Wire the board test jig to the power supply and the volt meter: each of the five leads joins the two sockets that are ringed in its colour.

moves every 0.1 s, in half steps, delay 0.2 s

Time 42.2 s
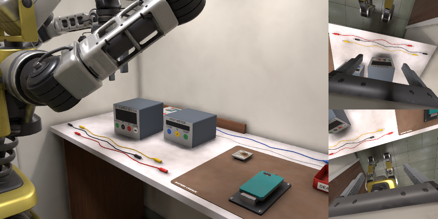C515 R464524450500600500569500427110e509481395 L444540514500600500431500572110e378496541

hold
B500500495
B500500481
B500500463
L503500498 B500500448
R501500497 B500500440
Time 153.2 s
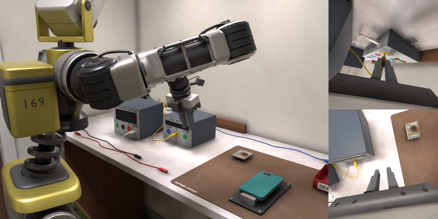C515 R523579485522595522571500429020e540504411 L494588591576562478529500596011e399533561

L500520500
L500522500
L500528500
L500530500
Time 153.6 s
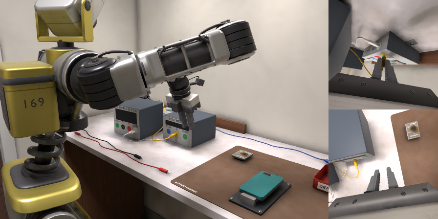C515 R523579485522595522571500429020e540504411 L494590591576561478529499596011e399534560

L500526500
hold
L500520500
L500512500
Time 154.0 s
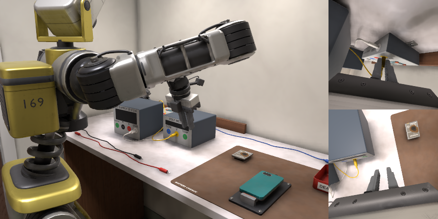C515 R523579484522595522571500429020e540504411 L494591591577560478529499596011e400535560

L500506500
L500500500
L500498500
hold
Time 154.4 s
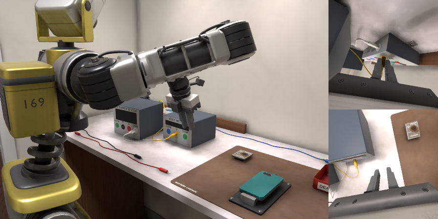C515 R523579485522595522571500429020e540504411 L494591591576561478529500596011e399535560

hold
hold
L500498500500500500510
hold
hold
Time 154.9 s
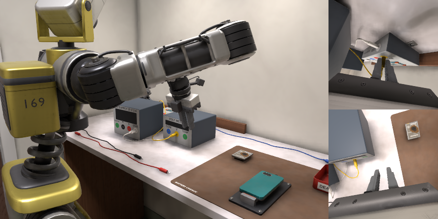C515 R523579485522595522571500429020e540504411 L494591591576562478529499596012e399534560

hold
R504500499 L496500501
R521490495 L483496506
R541476490 L469488509
R560464485 L463472509
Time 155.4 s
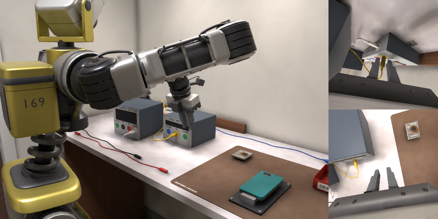C515 R524579485522595522571500429020e540504410 L494591592576562478529499596021e399534560

R572458483 L461454510
R574458482 L462430507502500506500
R567462485 L465410504504500511500
R557468486 L475398496505500515500
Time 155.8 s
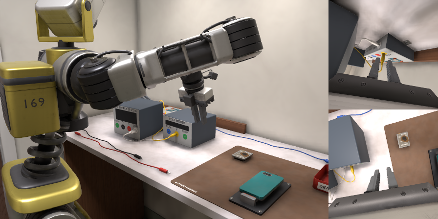C515 R536572482522595522571500429020e541502402 L486585594576562478528499596021e392531560

R543476489 L492394488505500520500
R524486496 L510394480505500521500
R508496499 L524400470505502521500
L539414454506500523500
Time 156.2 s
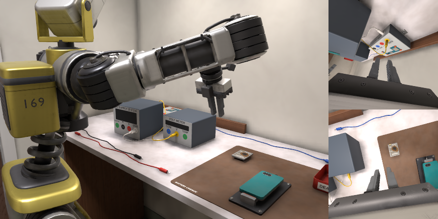C515 R548565479522595522571500429020e541502395 L481563593568570480528499596021e387524559

L553432441507500525500
L564458429506500523500e568458506
L569482420506500523500e570460501
L571500418507500521500
